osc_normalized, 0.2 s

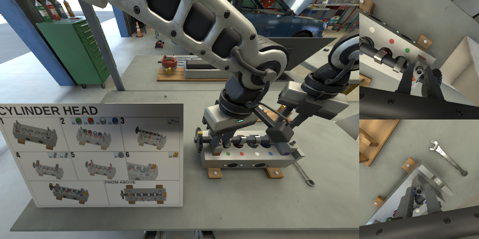R 361 -322 149, 0 0 -100, -57 -82 0, 22. L 302 -112 148, 0 0 -100, -32 95 0, 22. Base. Head 0 47. Camera 120 0 430, 68 0 -73, 0 -100 0

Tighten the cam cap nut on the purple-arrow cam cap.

[0.002, -0.001, 0.000, -0.002, 0.005, 0.647, 0.99, 0.002, -0.001, -0.001, 0.000, -0.002, 0.640, 0.99, 0.000, 0.000, 0.000, 0.000, 0.000]
